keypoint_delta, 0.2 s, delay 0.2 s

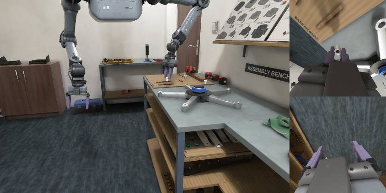R -403 373 1022, -10 99 -7, -99 -10 -11, 94. L 157 269 1306, -16 98 -9, 79 8 -61, 23. Base. Camera 363, -1 30 95, 100 3 0

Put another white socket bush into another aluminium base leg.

R500500500 L467507387469496504514501485 B500500500
